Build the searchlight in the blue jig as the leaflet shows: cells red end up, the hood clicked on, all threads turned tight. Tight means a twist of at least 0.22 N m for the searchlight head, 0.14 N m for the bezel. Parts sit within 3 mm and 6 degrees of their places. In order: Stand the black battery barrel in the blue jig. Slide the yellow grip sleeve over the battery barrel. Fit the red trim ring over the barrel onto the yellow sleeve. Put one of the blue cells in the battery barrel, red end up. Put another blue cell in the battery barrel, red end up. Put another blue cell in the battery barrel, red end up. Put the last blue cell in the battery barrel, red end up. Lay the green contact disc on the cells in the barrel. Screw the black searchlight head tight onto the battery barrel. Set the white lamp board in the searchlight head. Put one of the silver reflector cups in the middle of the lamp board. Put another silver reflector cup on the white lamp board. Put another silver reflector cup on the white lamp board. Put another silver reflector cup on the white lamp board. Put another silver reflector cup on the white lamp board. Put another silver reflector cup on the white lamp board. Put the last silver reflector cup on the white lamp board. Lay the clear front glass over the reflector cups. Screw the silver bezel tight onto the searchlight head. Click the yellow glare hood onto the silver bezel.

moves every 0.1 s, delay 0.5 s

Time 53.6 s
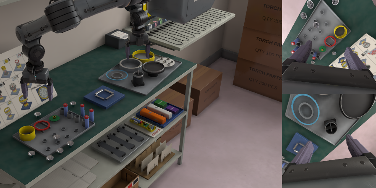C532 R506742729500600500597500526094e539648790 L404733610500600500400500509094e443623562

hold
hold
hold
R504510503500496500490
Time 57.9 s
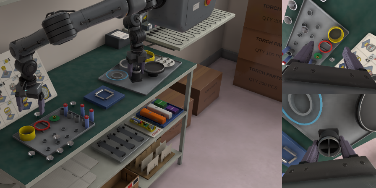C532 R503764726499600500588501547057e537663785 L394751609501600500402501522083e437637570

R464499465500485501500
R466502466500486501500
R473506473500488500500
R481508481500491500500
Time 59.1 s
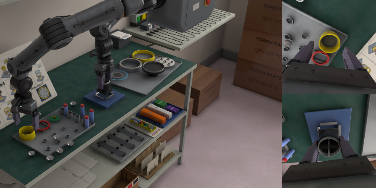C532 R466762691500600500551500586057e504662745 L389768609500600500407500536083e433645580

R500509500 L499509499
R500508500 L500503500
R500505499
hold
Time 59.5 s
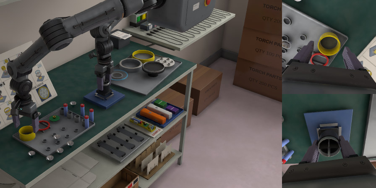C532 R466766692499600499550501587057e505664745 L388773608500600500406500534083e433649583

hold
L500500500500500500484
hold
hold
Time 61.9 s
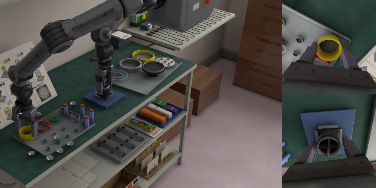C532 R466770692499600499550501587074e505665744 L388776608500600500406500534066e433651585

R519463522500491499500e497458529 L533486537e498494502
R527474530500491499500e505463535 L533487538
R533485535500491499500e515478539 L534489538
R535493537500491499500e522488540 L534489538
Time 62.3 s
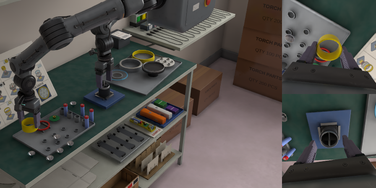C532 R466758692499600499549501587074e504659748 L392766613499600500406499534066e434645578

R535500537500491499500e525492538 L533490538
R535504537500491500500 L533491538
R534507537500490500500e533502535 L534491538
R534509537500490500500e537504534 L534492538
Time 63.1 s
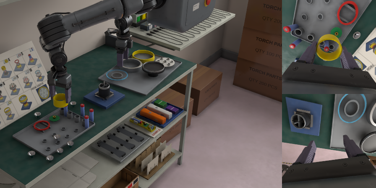C532 R490741716499600499525501597078e515639778 L422754645500600500406499534066e431644584

R532517535500491500500 L534494539
R533518535500491500500e549505517 L534495538
R532520534501491500500e556511514 L534496538e497502552
R530521532500491500500e552510510 L533498538e499494556
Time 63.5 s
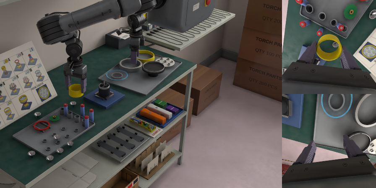C532 R505746732500600499510501599078e532640791 L438751662500600500406500534066e427649596

R523520526500492500500e540507505 L526502531e501494547
R516517518500494500500e528508501 L519505521e504500532
R508510508 L509503510
R502503502
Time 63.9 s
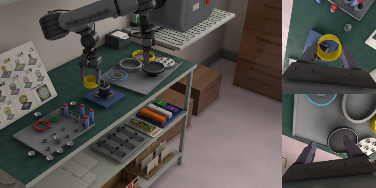C532 R520753748500600499497501600078e553641800 L453748678500600500406500534066e425653615

L499500500
hold
hold
hold
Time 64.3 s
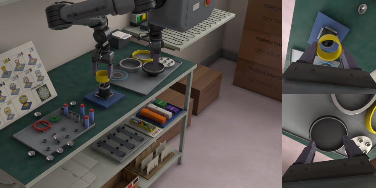C532 R531762759501600499485501599078e571646802 L465749692500600500406500534066e426652636

L500510499
L501521499
L502522500
L501517500501501500500
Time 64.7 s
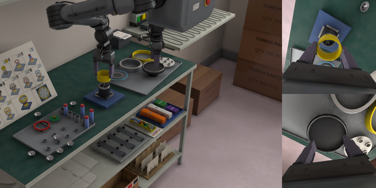C532 R531763759501600499485501599078e572646802 L466749692500600500406500534066e427652637

L499514500
L500514499
L500518500
L500523501
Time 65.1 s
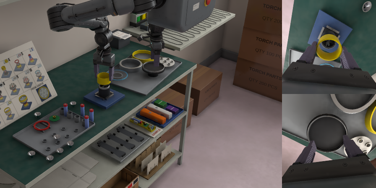C532 R531763759501600499485501599078e572646802 L466754692500600500406500534066e428655637

L500522501
L500516500e504506504
L500508499
hold
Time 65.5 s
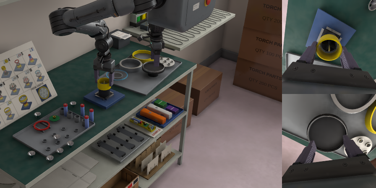C532 R531763759501600499485501599078e572646802 L466761692500600501406500535066e429658636

hold
L500501500500500500512
hold
hold
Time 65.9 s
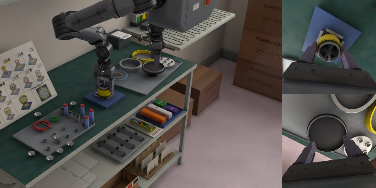C532 R531763759501600499485501599078e572646802 L466770692500600501406500535066e432663637

hold
hold
hold
L500489500
L500477500
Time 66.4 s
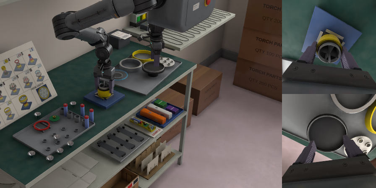C532 R531763759501600499485501599078e572646802 L466770692500600501406500535066e432663637

L499470500
L500467500
L500465500
L497467497e491479498
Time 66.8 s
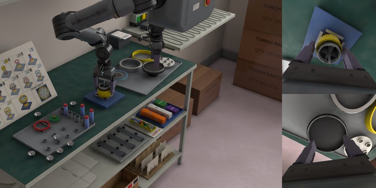C532 R531763759501600499485501599078e572646802 L466770692500600501406500535078e432663637

L485479484499502500500e490481482
L472492470499504500509e491486463
L466501462500505500500e493488453
L465506461500505500500
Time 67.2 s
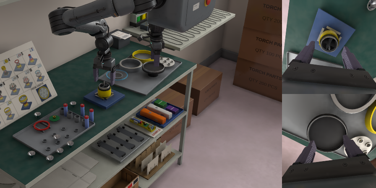C532 R531763759501600499485501599078e572646802 L466756692500600501406500535078e429657636

L465508462500505500500
L465509463500506500500
L465510463500506500500
L465511462500505500500
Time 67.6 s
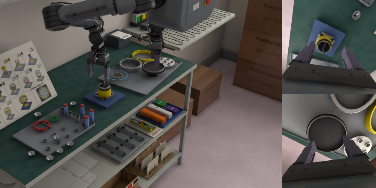C532 R531763759501600499485501599078e572646802 L458749683500600500408500538078e424650628

L465512462500505500500e506490470
L465512463500505500500
L465512464500505500500
L466513463500505500500
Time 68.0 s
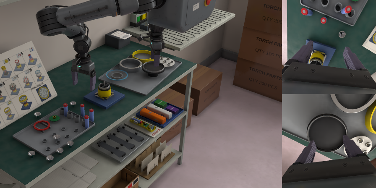C532 R531763759501600499485501599078e572646802 L442752667500600501411500546087e424646607

L466515463500506501500
L466516463500506501500
L467517465500505500500
L469519467500505500500
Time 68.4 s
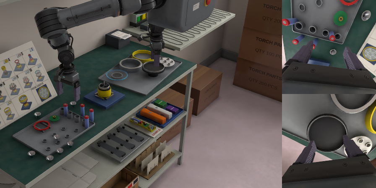C532 R531763759501600499485501599078e572646802 L426757651500600500415500553087e426642593

L476520474500504501500e499505504
L484518483500503501500
L492511493
hold
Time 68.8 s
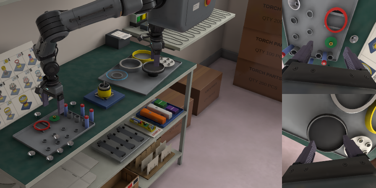C532 R531763759501600499485501599078e572646802 L409765633500600500421500561087e429642585

L500500500
hold
L500501500500500500496
L500507499
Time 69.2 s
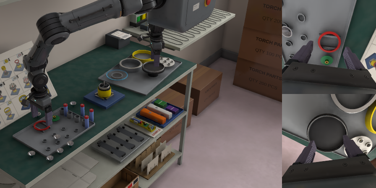C532 R531763759501600499485501599078e572646802 L401772625500600500424499564087e429644587

L500513499499500499500
L500514500
L500512501
L500507499
hold
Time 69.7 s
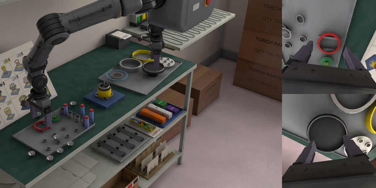C532 R531763759501600499485501599078e572646802 L400774625500600500424499565086e429645587

hold
L500500500500500500485
hold
hold
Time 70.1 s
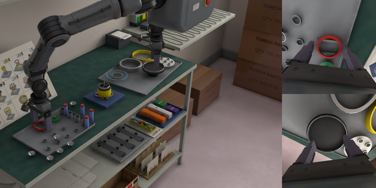C532 R531763759501600499485501599078e572646802 L401778625501600500424501565083e429648590

hold
hold
hold
L500483500500500500496
L502468502
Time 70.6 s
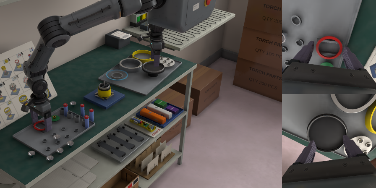C532 R531763759501600499485501599078e572646802 L400779625501600500424501565079e429649591

L510465512499498501500
L523471525498497501500
L531478534498496501500
L533483536497496501500e493496513
L534486536497496501500e491499520
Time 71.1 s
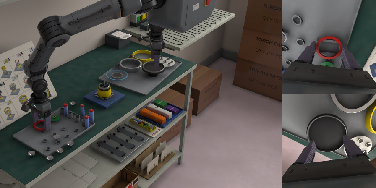C532 R531763759501600499485501599078e572646802 L401774625500600500424500565070e429645587

L534488537497496502500e491503524
L535490537498495501500e491505529
L535491537498495501500e491506533
L535491538497496501500
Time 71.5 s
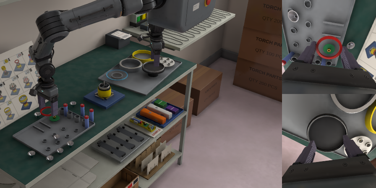C532 R531763759501600499485501599078e572646802 L409763634499600498421500561070e429641585

L536492538497496501500
L535493538498496501500
L535493538498496501500
L536494538497496502500e501505557
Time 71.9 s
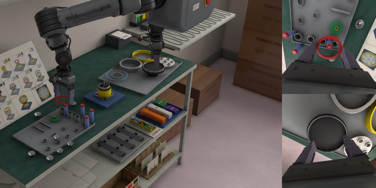C532 R531763759501600499485501599078e572646802 L425757649496600493417501556070e425642596

L536495538497495502500e503494566
L535497538497495501500e508490568
L533498536498496501500e513490563
L528502529498497501500e515497549
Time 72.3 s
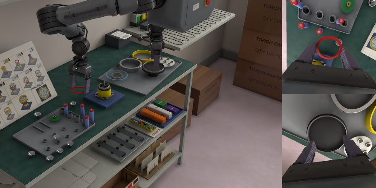C532 R531763759501600499485501599078e572646802 L441753666495599490414501550070e423646614

L520505521498497501500e514505532
L511504510e508505515
L504501503
hold
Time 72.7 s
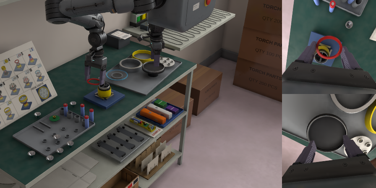C532 R531763759501600499485501599078e572646802 L457751682493599485410500544070e426646641

hold
L499510501
L499520502
L499523501
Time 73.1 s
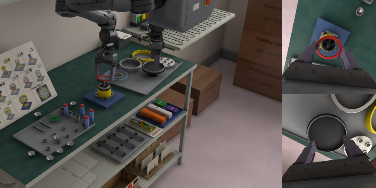C532 R531763759501600499485501599078e572646802 L466753691492598482409500541070e432646657

L499520501
L499514500
L500509501
L500505500
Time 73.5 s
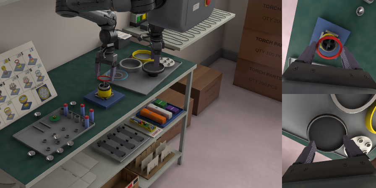C532 R531763759501600499485501599078e572646802 L466754692492598482409500541070e432647657

L500502498
L499500497501500500500
L499500498502500499500
L499502499505500498500
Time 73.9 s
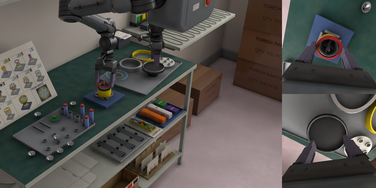C532 R531763759501600499485501599078e572646802 L466763692492598482409500541070e434652657

L499503499508500497500
L499503499509500496500
L499502500509500496500
L500503500506500498500
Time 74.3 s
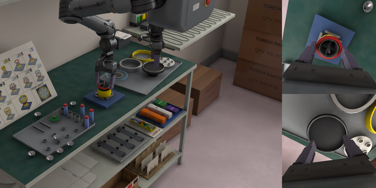C532 R531763759501600499485501599078e572646802 L466764692492598483409500541070e434653657

L500504501503500499500
hold
L500501500501500500500
hold
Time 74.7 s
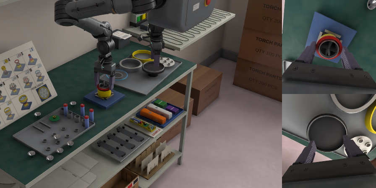C532 R531763759501600499485501599078e572646802 L466765692497600493409500541070e430653649

hold
L500501500500500500511
hold
hold
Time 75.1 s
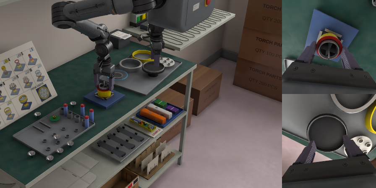C532 R531763759501600499485501599078e572646802 L466766692500600499409500541070e429653644

hold
hold
hold
L500489500e497491501
L499479498
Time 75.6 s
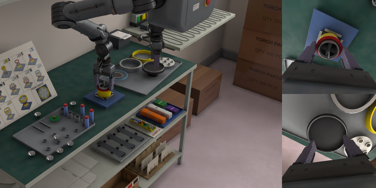C532 R531763759501600499485501599078e572646802 L466766692500600500409500541073e429653644

L491479485
L484485470500500500460
L479491460500500500460
L477495458500500500460e491486455
L477499458500500499460e494485455
